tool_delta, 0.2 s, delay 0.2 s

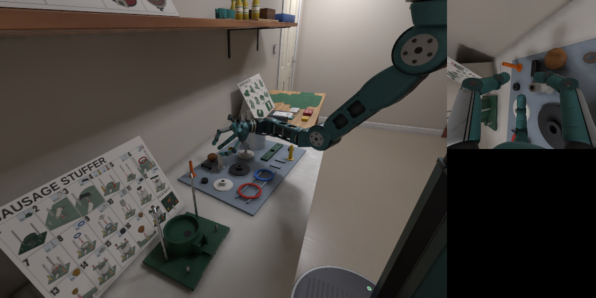R -38 449 848, -80 57 -18, 56 82 13, 48, tips 0 -32 152, 28 16 152, -27 16 153. Base. Camera 1414, -2 47 88, 100 5 0

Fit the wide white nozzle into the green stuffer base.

R499521515500499499501t500500500i500500500m500500500 B500500500
